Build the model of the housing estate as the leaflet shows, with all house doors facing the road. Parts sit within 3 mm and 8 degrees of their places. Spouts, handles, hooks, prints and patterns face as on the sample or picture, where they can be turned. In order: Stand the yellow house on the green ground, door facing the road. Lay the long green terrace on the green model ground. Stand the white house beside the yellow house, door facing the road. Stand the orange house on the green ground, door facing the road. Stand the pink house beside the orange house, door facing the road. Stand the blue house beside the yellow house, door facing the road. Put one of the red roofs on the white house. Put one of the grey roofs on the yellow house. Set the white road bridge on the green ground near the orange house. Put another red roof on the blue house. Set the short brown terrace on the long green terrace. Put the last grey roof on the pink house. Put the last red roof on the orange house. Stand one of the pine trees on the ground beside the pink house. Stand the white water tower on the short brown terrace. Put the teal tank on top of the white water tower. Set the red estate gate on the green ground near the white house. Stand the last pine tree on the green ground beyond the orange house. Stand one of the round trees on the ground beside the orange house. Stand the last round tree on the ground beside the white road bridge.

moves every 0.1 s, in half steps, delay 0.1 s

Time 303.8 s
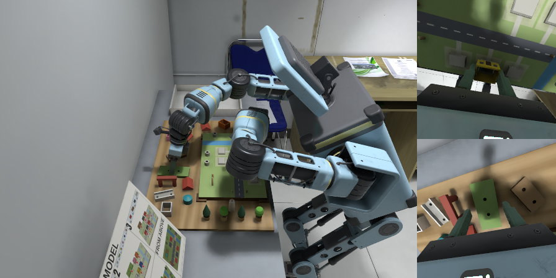C537 R461723507479598501508501600070e526661562 L541723511501600500502500600045e523653436

R500528500 L501506501
R499534499 L500508500503502500500
R499532499500500500481 L500508500
R500518500 L500508500500500500500
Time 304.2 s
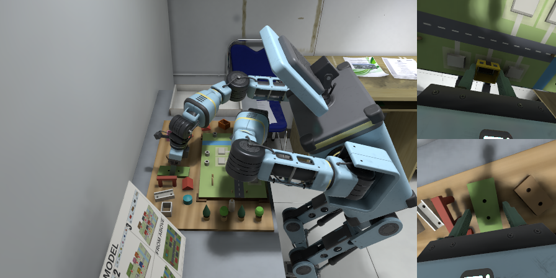C537 R461728507479598501508501600070e526663562 L541724511501600502503498600045e523654436

L500508500e501496504
R500500500 L499508501
L500506500
R500500500500500500495 L500504500
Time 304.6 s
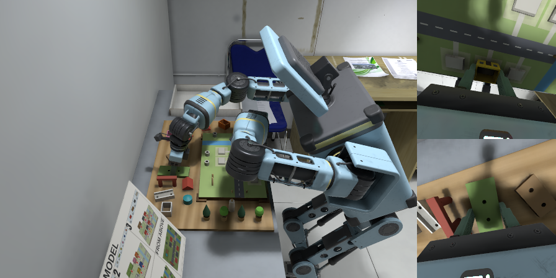C537 R461730507479598501508501600055e526665562 L541726511501600502503498600045e523654436

L500502500
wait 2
R500482500 L500502500500500500510
R501458499500502500500
R507430496500508500500
